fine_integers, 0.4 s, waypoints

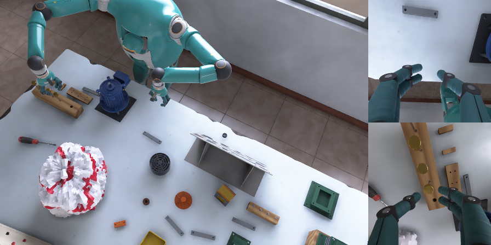R 555 -265 166, -1 -1 -100, -98 21 1, 35, tips 0 -26 146, 12 25 147, -12 25 146. L 319 264 152, 1 -1 -100, 0 -100 1, 29, tips 0 24 145, 12 -23 146, -12 -23 146. Base. Camera 1022 740 1529, -42 -19 -89, -48 88 4
55477,-26518,16570,19736,-24305,-29,3452,0,-2649,14556,1151,2492,14674,-1151,2534,14648,31940,26370,15201,31302,73,113,2914,0,2371,14540,1151,-2255,14623,-1151,-2252,14637,0,0,0

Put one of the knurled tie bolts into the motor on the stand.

55873,-26568,13502,19832,-24226,144,3510,0,-2698,14605,1152,2529,14682,-1152,2568,14678,31945,26362,15188,31302,72,107,2962,0,2369,14522,1152,-2297,14616,-1152,-2294,14632,-8,-10,0
